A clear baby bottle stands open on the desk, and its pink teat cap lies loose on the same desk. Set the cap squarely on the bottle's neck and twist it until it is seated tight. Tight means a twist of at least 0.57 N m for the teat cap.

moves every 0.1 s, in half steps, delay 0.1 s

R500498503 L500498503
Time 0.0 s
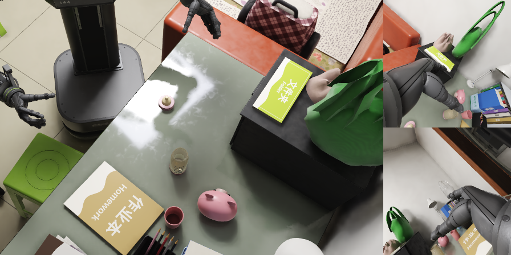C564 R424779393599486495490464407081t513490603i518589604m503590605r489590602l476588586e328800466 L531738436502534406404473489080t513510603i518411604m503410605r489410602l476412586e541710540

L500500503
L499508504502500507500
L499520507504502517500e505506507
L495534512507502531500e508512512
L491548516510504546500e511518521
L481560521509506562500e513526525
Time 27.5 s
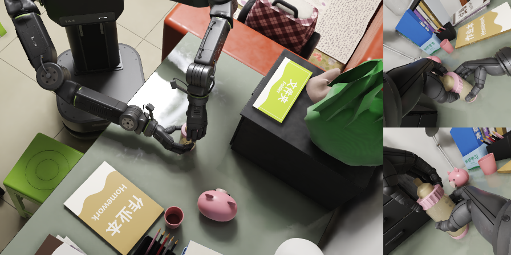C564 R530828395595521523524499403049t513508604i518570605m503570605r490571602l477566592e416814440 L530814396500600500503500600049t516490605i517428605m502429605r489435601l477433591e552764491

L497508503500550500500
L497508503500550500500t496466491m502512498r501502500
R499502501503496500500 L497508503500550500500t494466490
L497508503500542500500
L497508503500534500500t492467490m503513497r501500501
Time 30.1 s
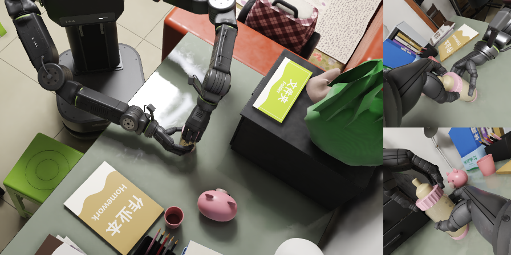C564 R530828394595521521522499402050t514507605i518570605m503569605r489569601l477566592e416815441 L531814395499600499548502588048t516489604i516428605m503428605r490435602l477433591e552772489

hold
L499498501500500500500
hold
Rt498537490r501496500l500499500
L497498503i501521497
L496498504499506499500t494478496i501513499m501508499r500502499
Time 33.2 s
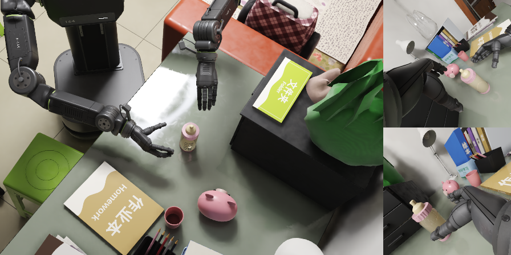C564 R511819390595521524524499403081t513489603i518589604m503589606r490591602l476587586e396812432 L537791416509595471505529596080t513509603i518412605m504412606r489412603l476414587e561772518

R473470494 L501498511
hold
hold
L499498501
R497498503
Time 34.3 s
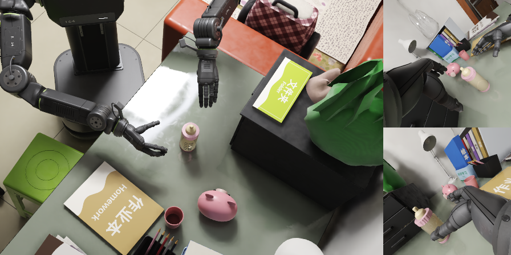C564 R506814389595521524525499403081t513489603i518589604m503589606r490591602l476587586e390807430 L538791417509595471503529596080t513509603i518412605m504412606r489412603l476414587e562773521

done
